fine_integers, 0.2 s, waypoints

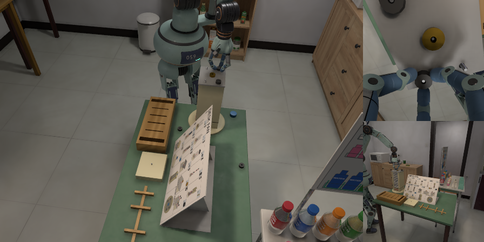R 450 -60 313, 1 -1 -100, -99 -15 -1, 21, tips 0 -18 146, 16 10 146, -17 10 146. Base. Camera 1316 -690 1041, -62 32 -72, 44 90 3
45028,-6037,31326,-23814,20470,-184,2118,0,-1804,14639,1551,956,14595,-1681,989,14629,0,0,0

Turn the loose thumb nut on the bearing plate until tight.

45031,-6031,31326,-27463,15180,-176,3084,0,-2504,14639,2051,1256,14595,-2181,1289,14629,-5,-14,1
